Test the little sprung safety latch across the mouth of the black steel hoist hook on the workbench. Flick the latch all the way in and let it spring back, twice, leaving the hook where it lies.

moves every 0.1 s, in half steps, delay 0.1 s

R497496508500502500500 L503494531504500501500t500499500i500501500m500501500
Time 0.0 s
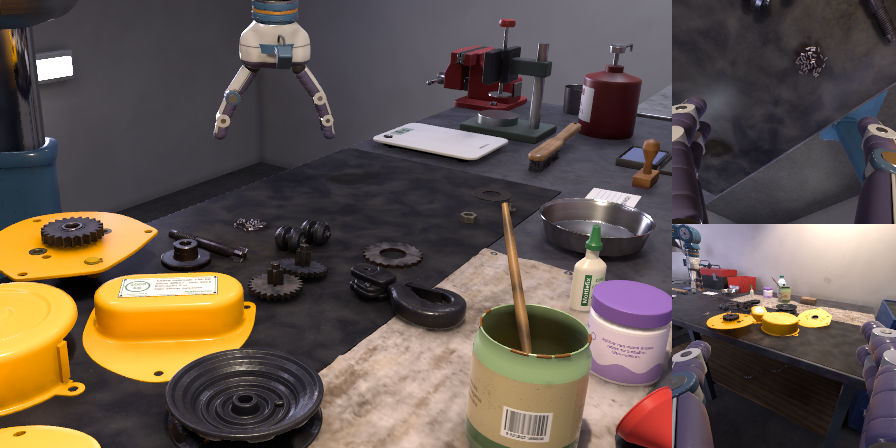C522 R295548422599505488489490401126t500425646i512574647m488574647e255491492 L479570514499599510402501480126t500575646i512426647m488426647e485499593

L508480520500492500500t500488500i500512500m500512500
L502488521497480500500
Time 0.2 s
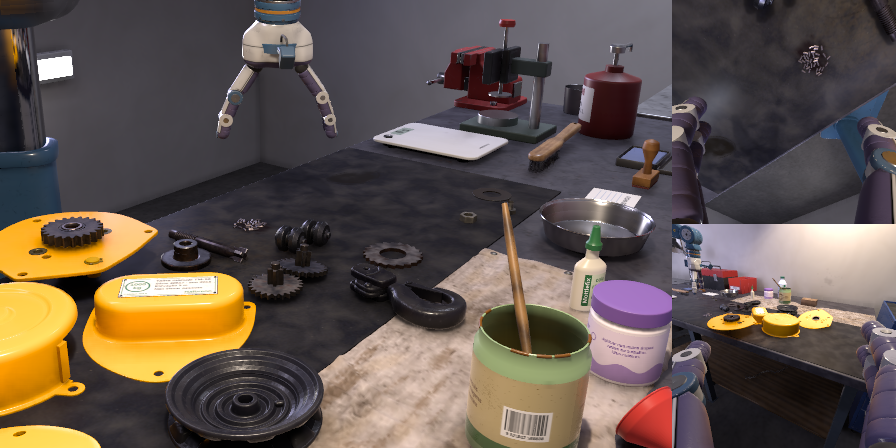C522 R294548422599505487487490401126t500425646i512574647m488574647e254491493 L480569513499599510403502476119t500569646i512433647m488433647e484488590

L511478515494462501500t500489500i500511500m500511500
L524472512493446503500t500493499i500510499m500510499
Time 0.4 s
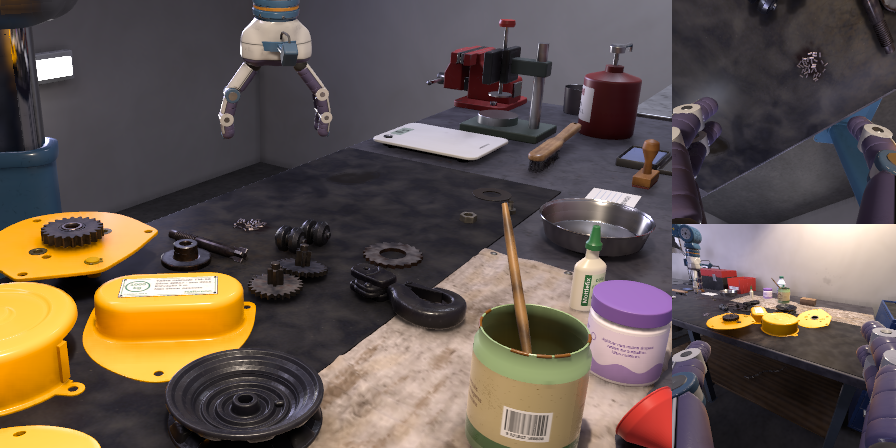C522 R294548421599505487487490401126t500425646i512574647m488574647e255491493 L480568512498600508406501465108t500563646i512438647m488438647e485489590

L528468505492434501500t500494500i500511500m500511500
L525468503492428501500t500494500i500511500m500511500
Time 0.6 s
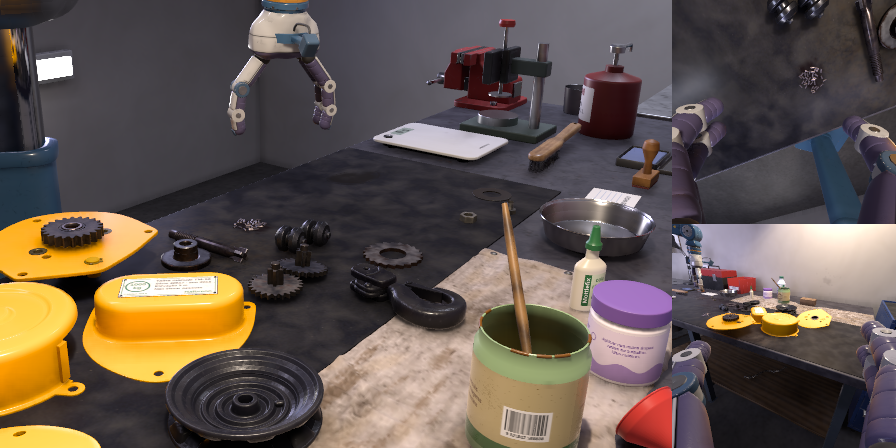C522 R294548422599505487488490401126t500425646i512574647m488574647e255491492 L484565509496600504418499443098t500559646i512444647m488444647e484487590

L524466500491428503500t500494500i500505500m500505500
L524464497491426503500t500493500i500503500m500503500
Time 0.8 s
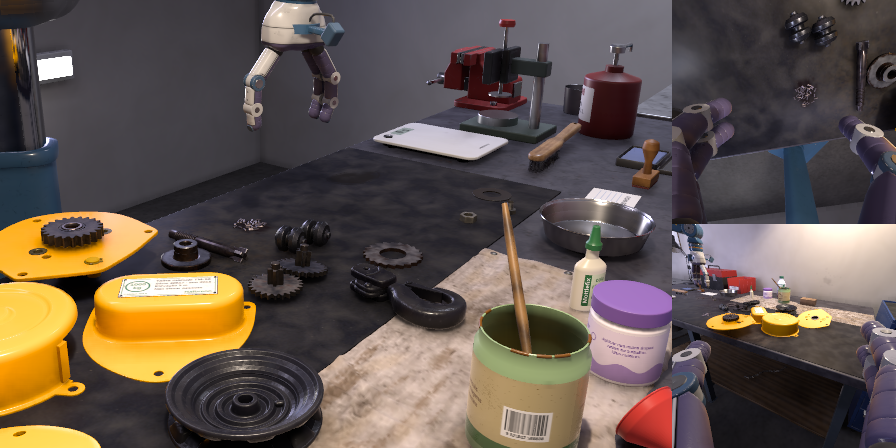C522 R294548422599505487488490401126t500425646i512574647m488574647e255491492 L487561505494600498442495419089t500555646i512449647m488449647e484486590

L525466496491426503500t500500501i500503500m500503500
L525470496492428504500t500488501i500514500m500514500
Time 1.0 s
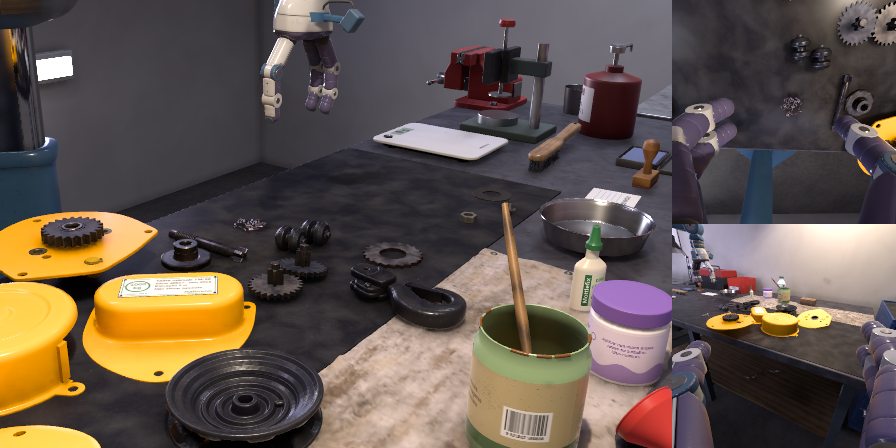C522 R294548422599505487488490401126t500425646i512574647m488574647e255491492 L490557501495600493467492406086t500554646i512451647m488451647e483483589

L527470492492426504500t500497500i500501500m500501500
L525468488493426503500t500491499i500505500m500505500
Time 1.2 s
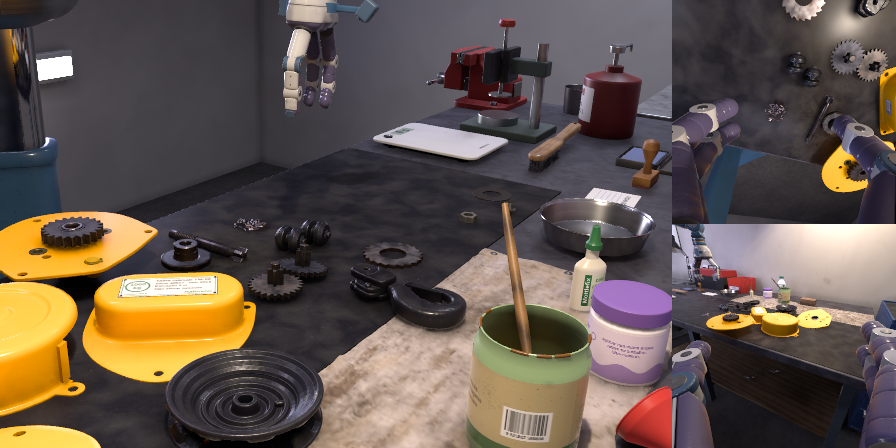C522 R294548422599505487488490401126t500425646i512574647m488574647e255491492 L492555498496599489488489401074t500548647i512457647m488457647e482478588

L522470486493428503500t500502499i500494500m500494500
L524472483493428503500
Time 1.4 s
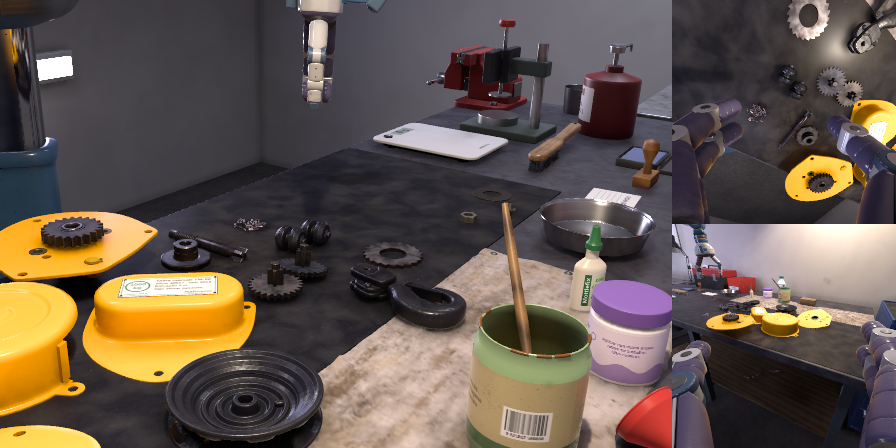C522 R294548422599505487487490401126t500425646i512574647m488574647e255491492 L496551493499599485522486403076t500547646i512454647m488454647e480473585

L525474481494430501500
L526474477496432499500
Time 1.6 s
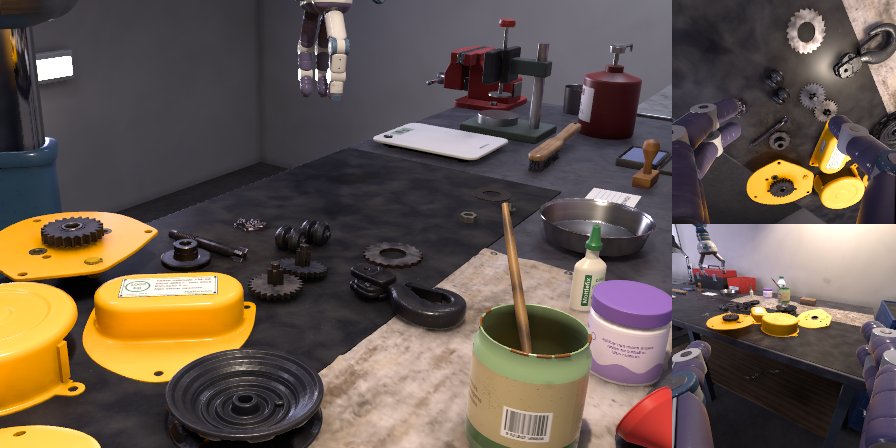C522 R294548422599505487487490401126t500425646i512574647m488574647e255491492 L499549489503599484546484413080t500549646i512452647m488452647e478467580

L524476473494434498500
L523478470493432495500
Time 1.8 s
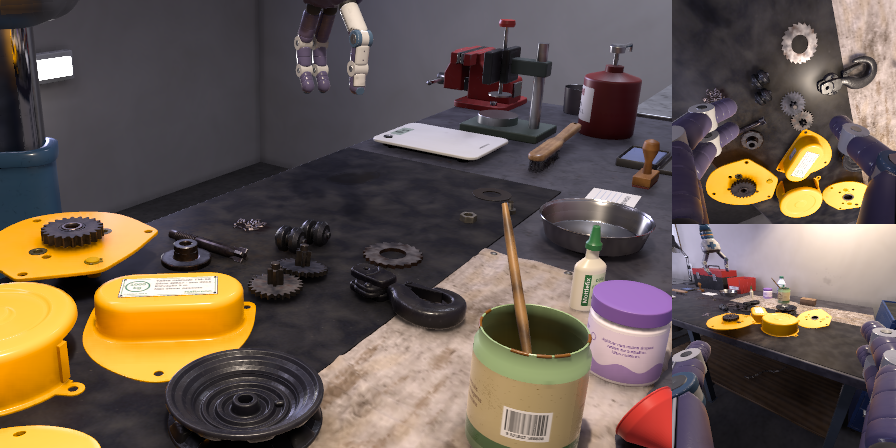C522 R294548422599505487487490401126t500425646i512574647m488574647e255491492 L501547486507598483561482423081t500550646i512452647m488451647e475462575

L525480468493432495500
L523482467491434496500t500501500
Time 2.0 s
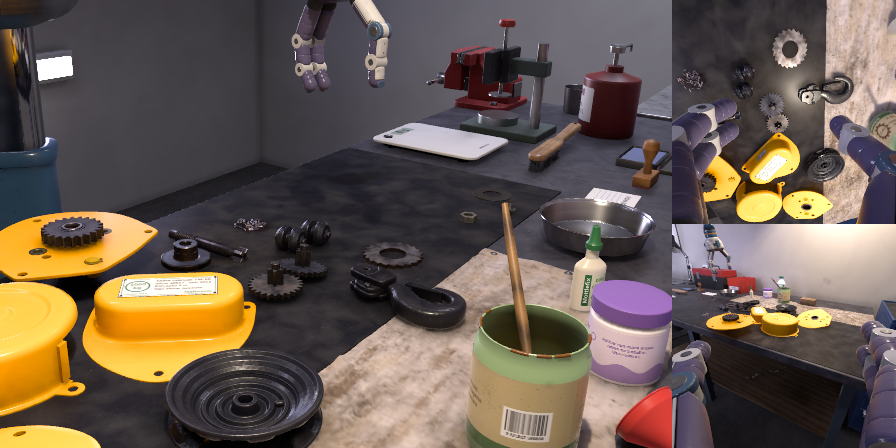C522 R294548422599505487487490401126t500425646i512574647m488574647e255491492 L504545481513598484579479442081t500550646i512451647m488451647e471458567

L522484464488438496500
L524486466486438495500
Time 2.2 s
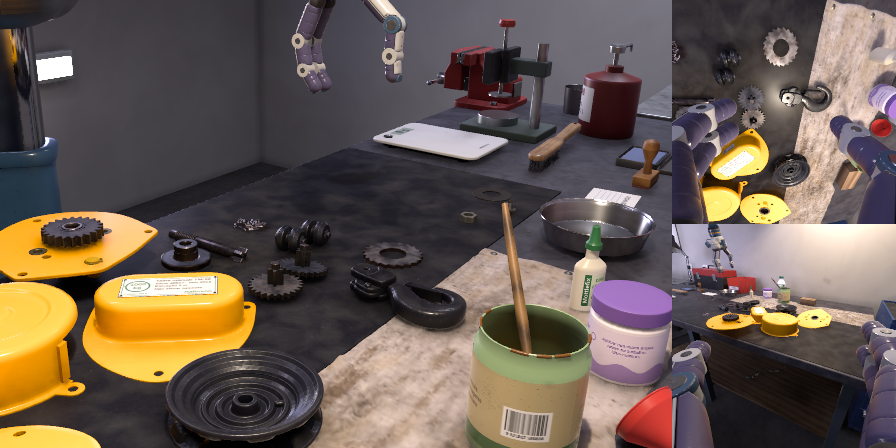C522 R294548422599505487487490401126t500425646i512574647m488574647e255491493 L507543475519597483590476463081t500550646i512451647m488451647e467456561

L525488464483438496500
L524488463480438498500
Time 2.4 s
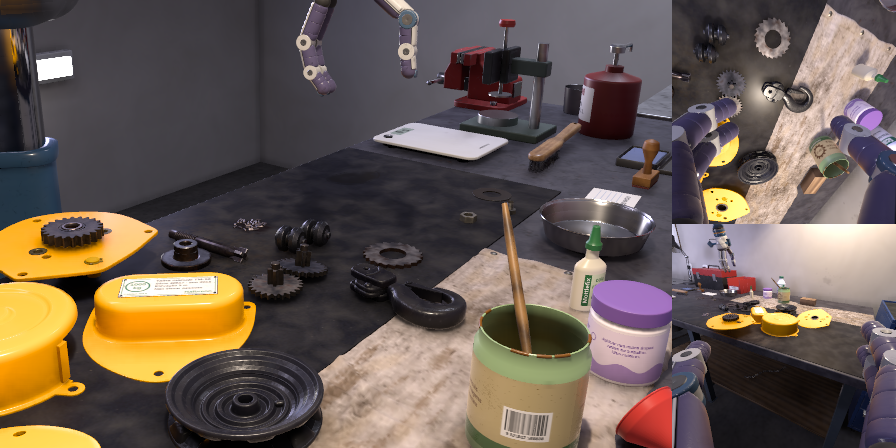C522 R294548422599505487487490401126t500425646i512574647m488574647e255491493 L511542468526595482596473493082t500550646i512451647m488451647e464456555

L521490463477440501500
L522492462474440502500
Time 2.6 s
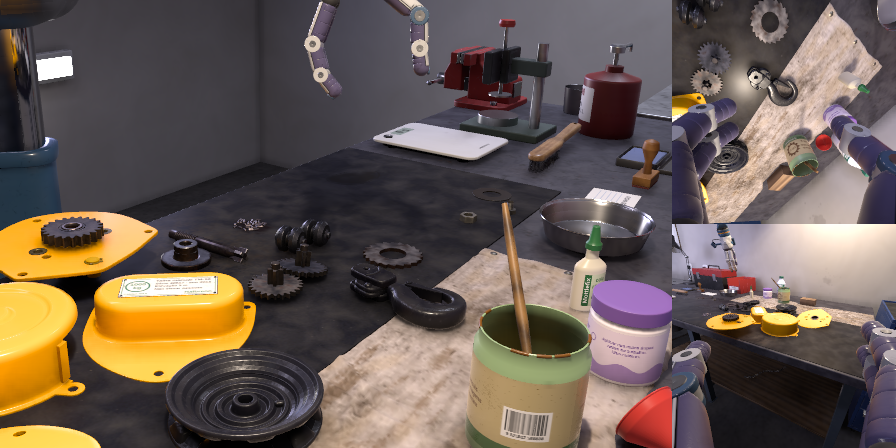C522 R294548422599505487487490401126t500425646i512574647m488574647e255491493 L512541464528594480596474511082t500550646i512451647m488451647e462457550

L524494463472438502500
L524496466468440504500
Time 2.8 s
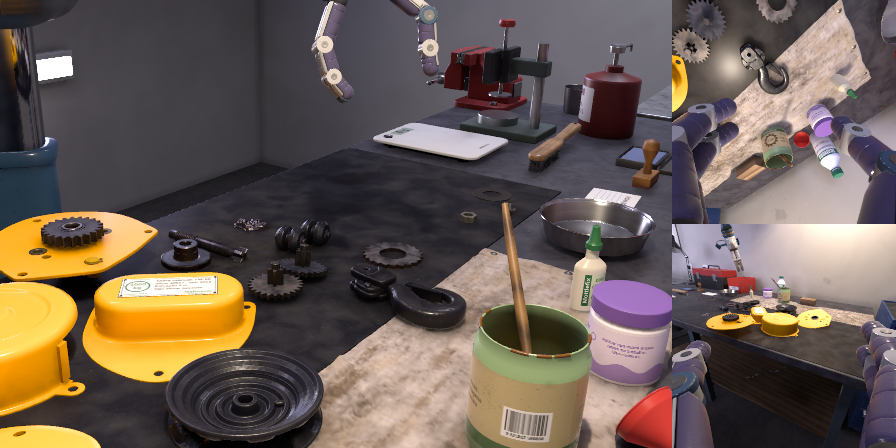C522 R294548422599505487487490401126t500425646i512574647m488574647e255491493 L516541457533592477589479541082t500550646i512451647m488451647e460458545

L522496469468444507500
L521496470468448507500
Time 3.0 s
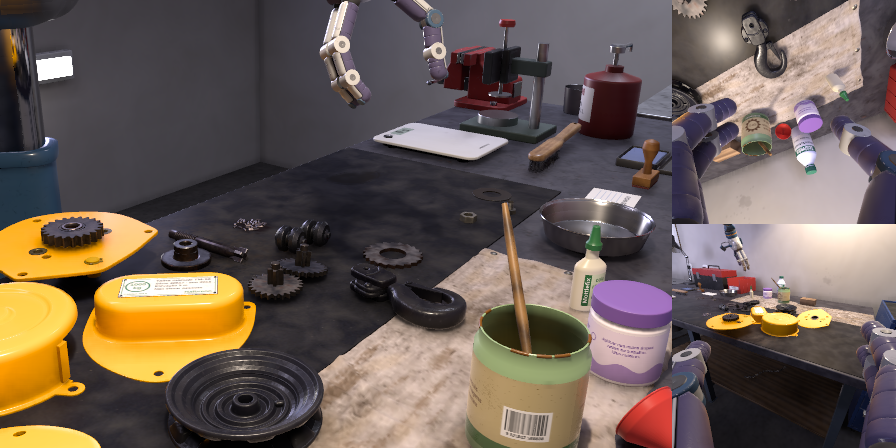C522 R294548422599505487487490401126t500425646i512574647m488574647e255491492 L518541453535590474581485557082t500550646i512451647m488451647e459461541

L517498480475460504500
L512498489482474502500
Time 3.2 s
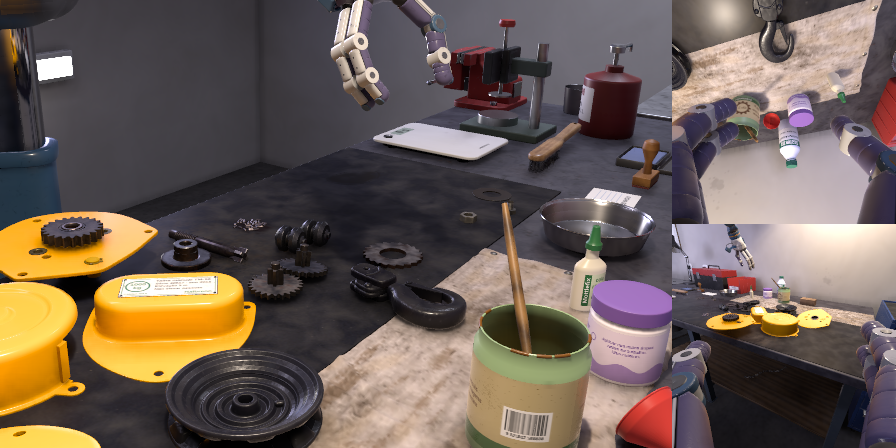C522 R294548422599505487487490401126t500425646i512574647m488574647e255491492 L520541449537588471571493570082t500550646i512451647m488451647e459463539

L507496497490488498500
L505496503
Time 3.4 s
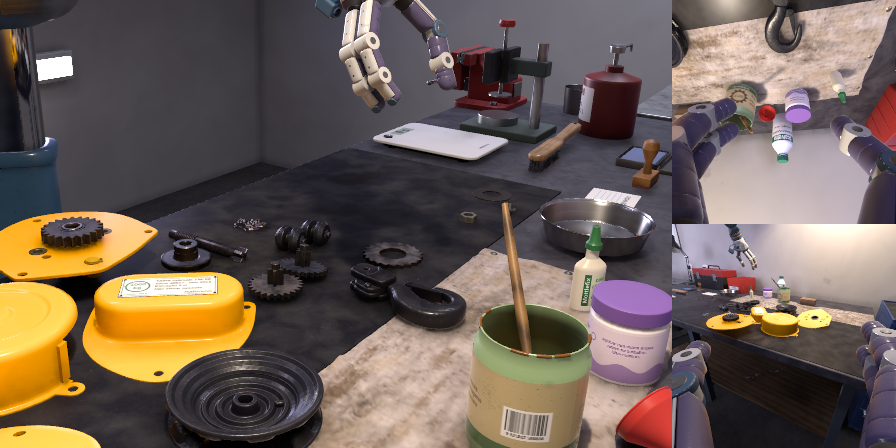C522 R294548422599505487487490401126t500425646i512574647m488574647e255491492 L521541447539587469568496573082t500550646i512451647m488451647e458463538

hold
hold
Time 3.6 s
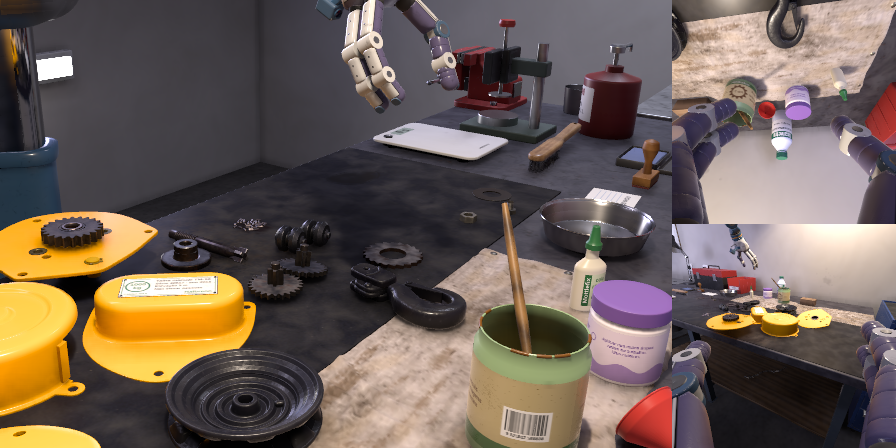C522 R294548422599505487488490401126t500425646i512574647m488574647e255491492 L521541446539587468568496573082t500550646i512451647m488451647e458464537

hold
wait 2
L500496517
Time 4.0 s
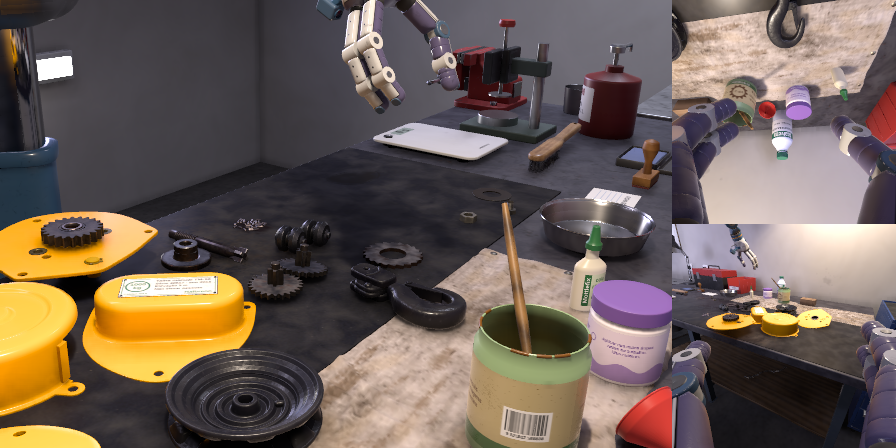C522 R294548422599505487488490401126t500425646i512574647m488574647e255491492 L521541447539586468568496573082t500550646i512451647m488451647e458464537

L499496519
hold
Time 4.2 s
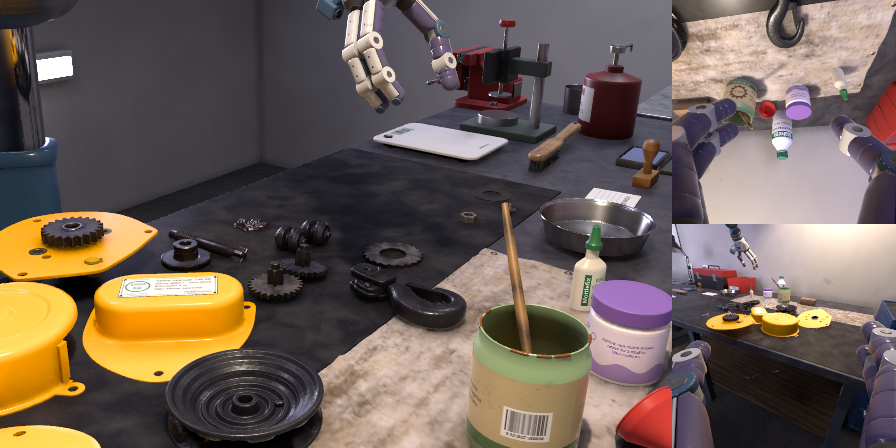C522 R294548422599505487488490401126t500425646i512574647m488574647e255491492 L521540447539586468568496573082t500550646i512451647m488451647e458463538

L500496514
hold
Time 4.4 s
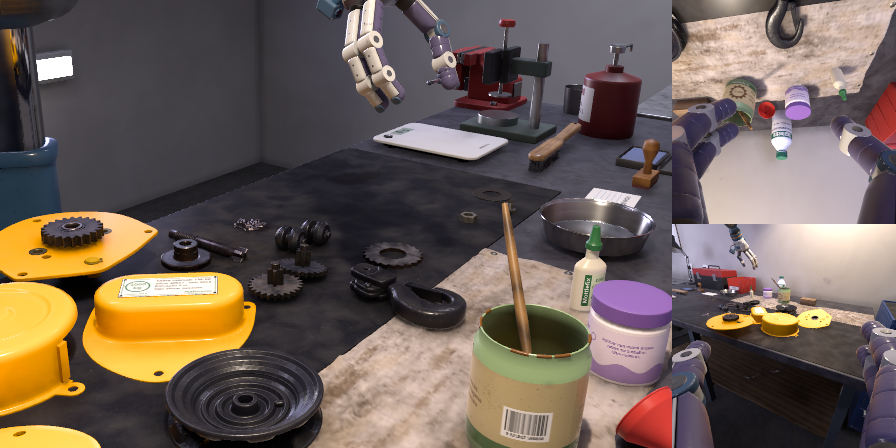C522 R294548422599505487488490401126t500425646i512574647m488574647e255491492 L521540447539586468568496573082t500550646i512451647m488451647e459463538

L498498513
R497502505e529546479 L498504513e488548458
R497514505e529556479 L500514514e488558458
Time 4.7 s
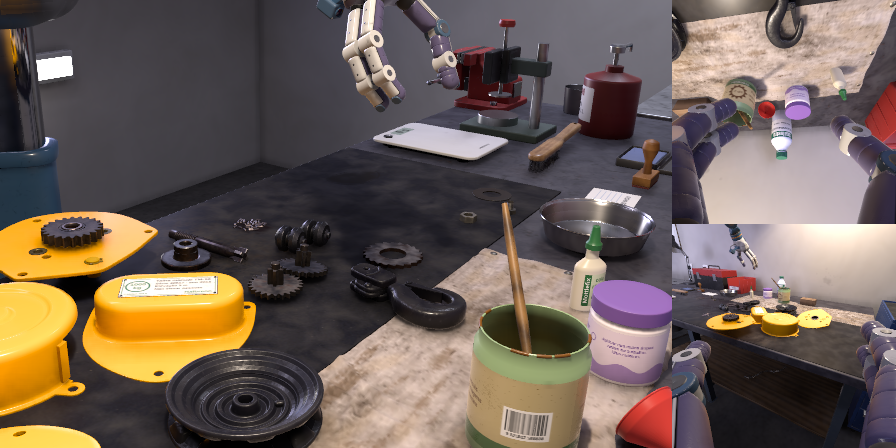C522 R294548421599505487487490401126t500425646i512574647m488574647e255492492 L521541447539586468568496573082t500550646i512451647m488451647e458464538

R497528508e528568481 L500528514e488572458
R497536508e528578481 L501538513e488580458
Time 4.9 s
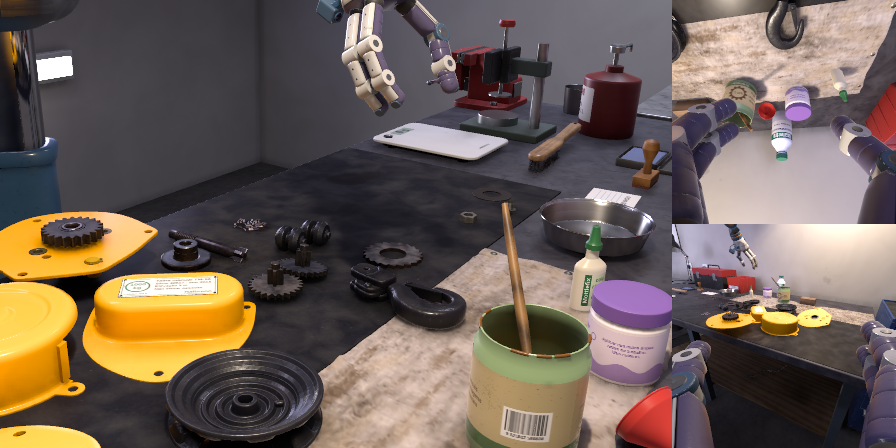C522 R294552422599505487487490401126t500425646i512574647m488574647e255495492 L521544447539586468568496573082t500550646i512451647m488451647e459467538

R498546506e530586477 L499548512e489584456
R498544506e532586478 L498546513e489582456
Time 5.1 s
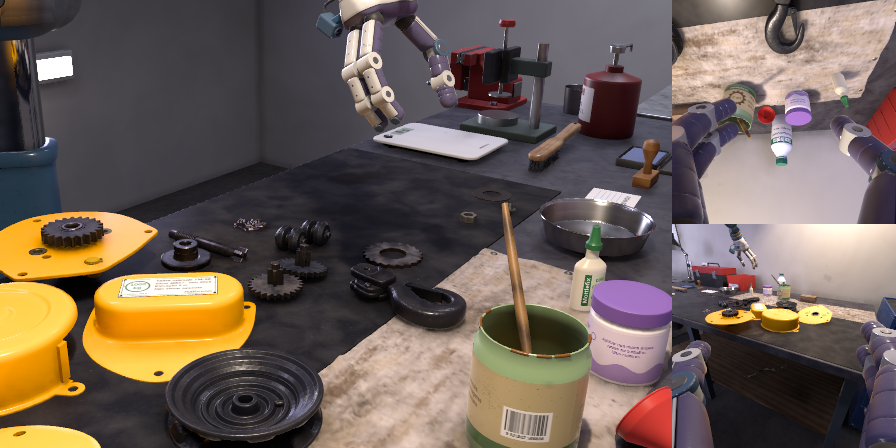C522 R294556422599505487487490401126t500425646i512574647m488574647e255500492 L521548447539586468568496573082t500550646i512451647m488451647e459472537

R498534506e527576482 L498536513e489578460
R495530507e526574484 L500530514e489578460
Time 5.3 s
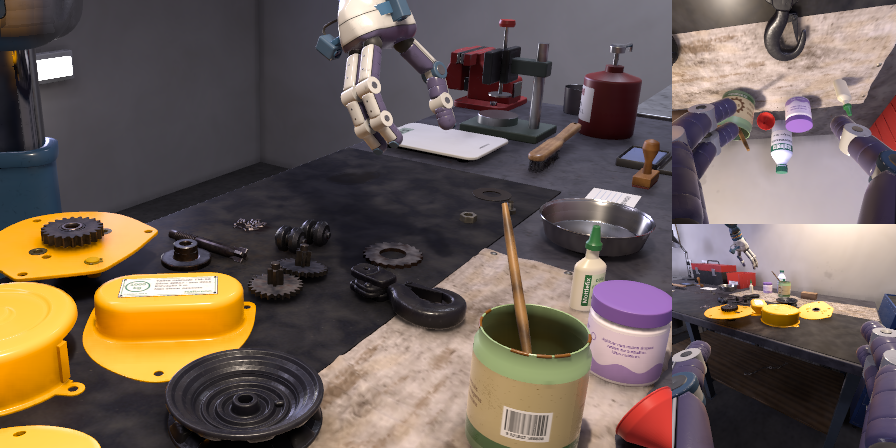C522 R294562421599505487488490401126t500425646i512574647m488574647e255505492 L521554447539586468568496573082t500550646i512451647m488451647e459476537

R495534507e527578482 L500534514e489580460
R497534508e527576482 L498534513e489578460
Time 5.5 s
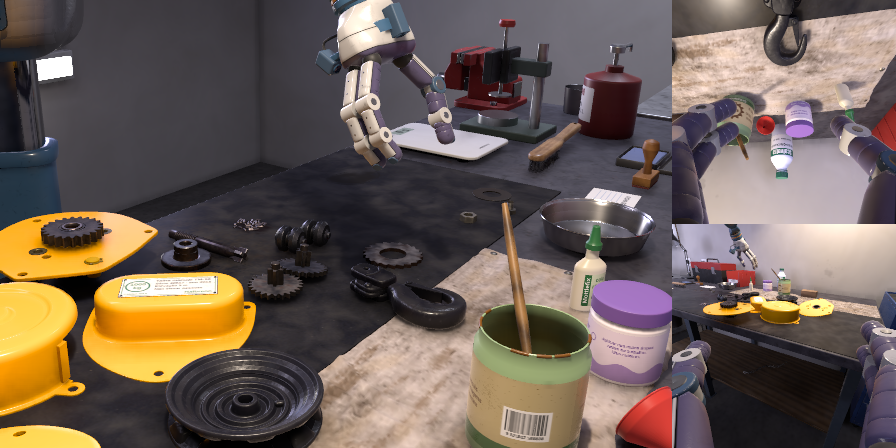C522 R294565422599505487487490401126t500425646i512574647m488574647e255509492 L521557447539586468568496573082t500550646i512451647m488451647e459480537

R498534506e527576482 L499536512e489578460
R497534505e526576484 L499534512e489578460
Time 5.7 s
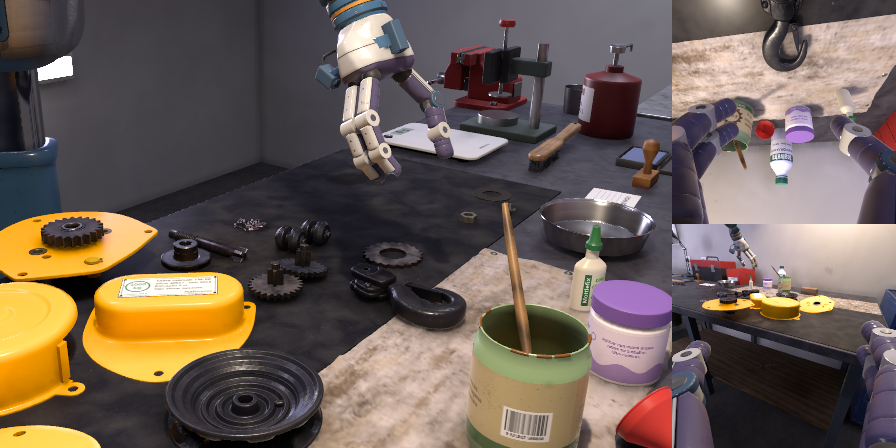C522 R294569422599505487487490401126t500425646i512574647m488574647e255513492 L521561447539586468568496573082t500550646i512451647m488451647e459485537

R498532506e526576484 L498534513e489578460
R497536508e526578484 L498538513e489580460
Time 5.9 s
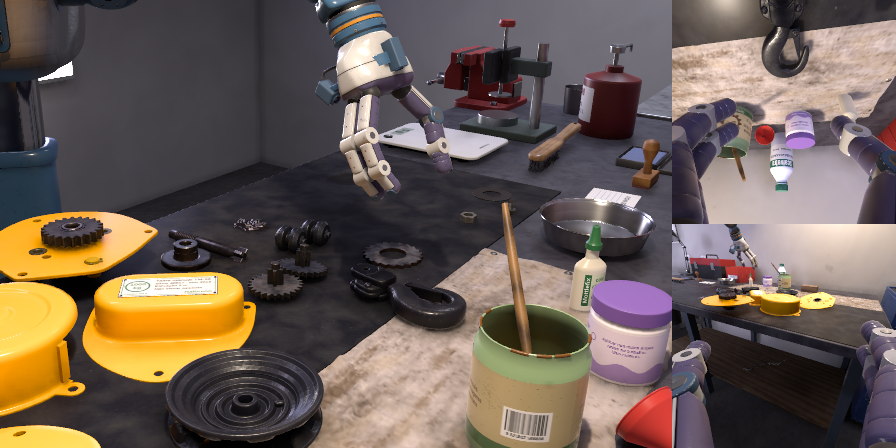C522 R294574421599505487487490401126t500425646i512574647m488574647e255517492 L521567447539587468568496573082t500550646i512451647m488451647e458489537

R497536508e526576484 L498536513e489578460
R498532506e526572484 L499532512e490576462
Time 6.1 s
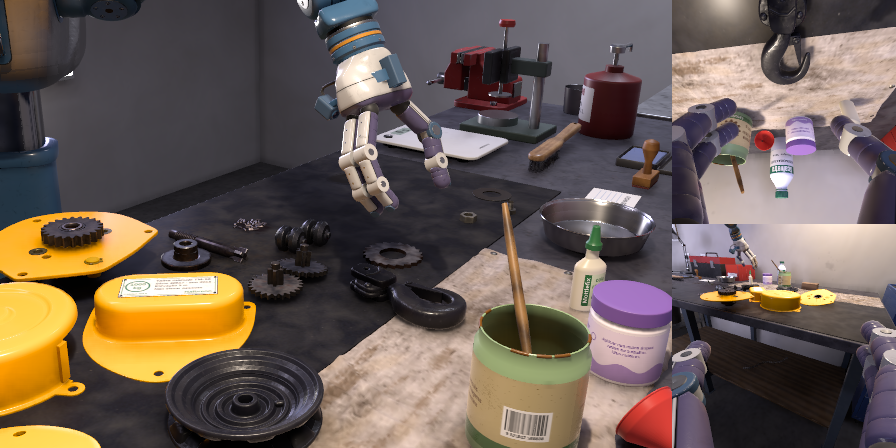C522 R294578422599505487487490401126t500425646i512574647m488574647e255522492 L521570447539587468568496573082t500550646i512451647m488451647e458493537

R498532506e526574484 L499534512e490576462
R498532506e526574484 L499534512e490576462
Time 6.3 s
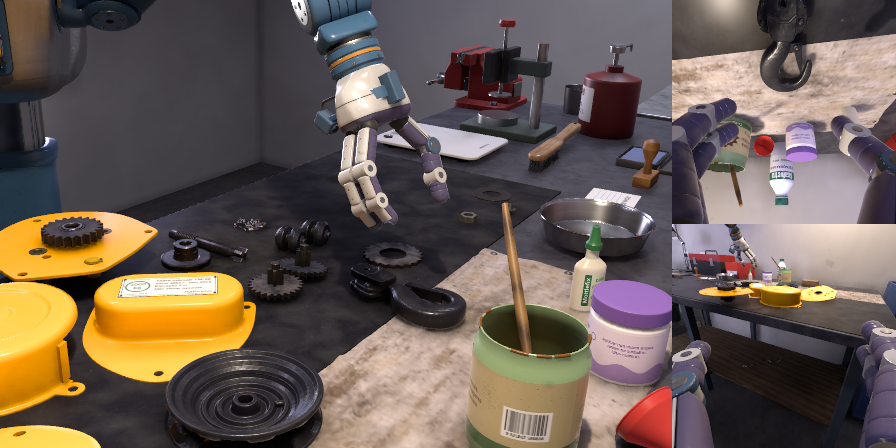C522 R294583422599505487487490401126t500425646i512574647m488574647e256526492 L521575447539586468568496573082t500550646i512451647m488451647e458497537

R498530506e523570484 L499530512498500499500e489574463
R498520506e522564486 L498522513e488572465
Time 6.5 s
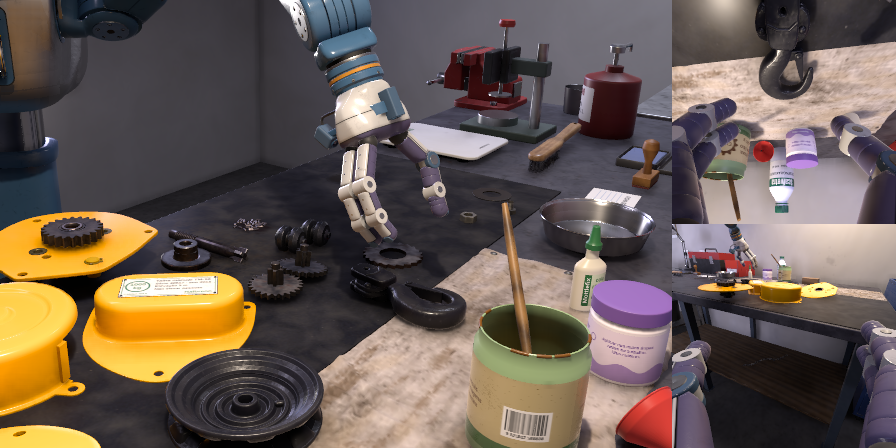C522 R294586422599505487487490401126t500425646i512574647m488574647e256530492 L521578447539586468568496573082t500550646i512451647m488451647e458501537

R497508508 L500510514
hold
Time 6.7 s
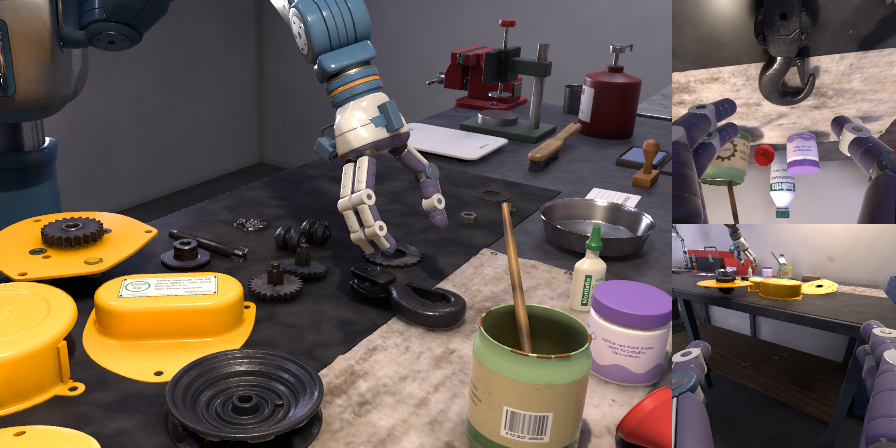C522 R294588421599505487487491401126t500425646i512574647m488574647e255532492 L521581447539586467568497573082t500550646i512451647m488451647e458504538

hold
hold
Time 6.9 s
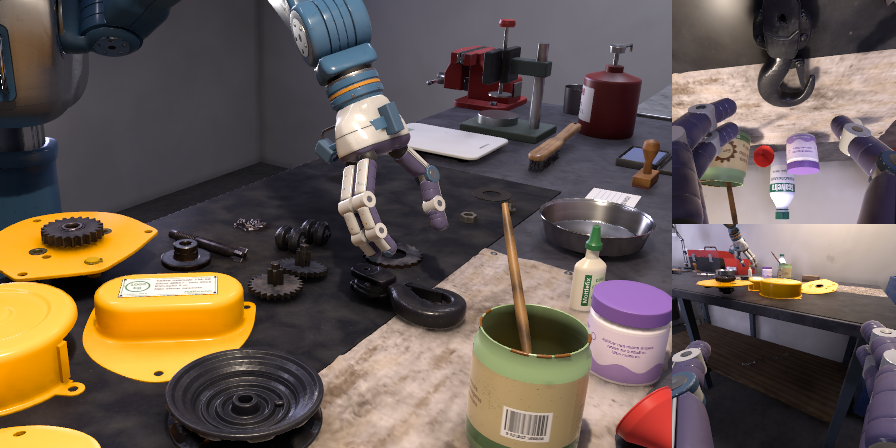C522 R294588422599505487487490401126t500425646i512574647m488574647e255531492 L521580447539586467568497573082t500550646i512451647m488451647e458504538

hold
L501508506503498500500t500491500i500508500m500508500
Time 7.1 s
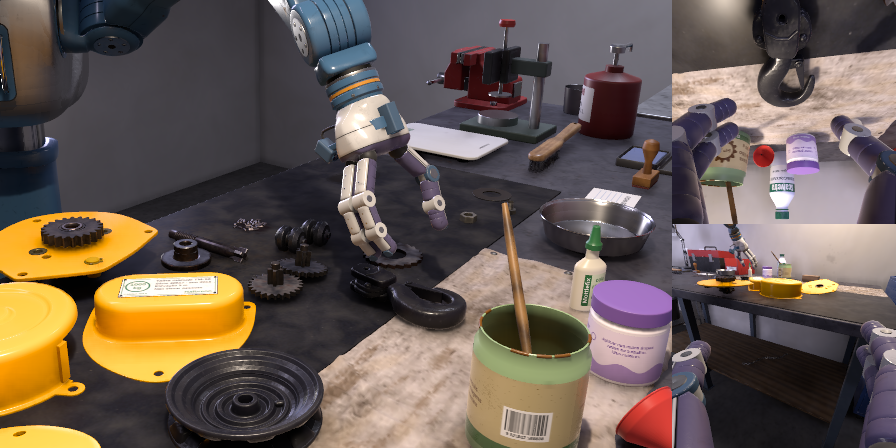C522 R294588422599505487487490401126t500425646i512574647m488574647e255531492 L521580447539586467568497573082t500550646i512451647m488451647e458504538

L503518500504500501500t500496500i500502500m500502500
L503532492506502502500t500485499i500511500m500511500
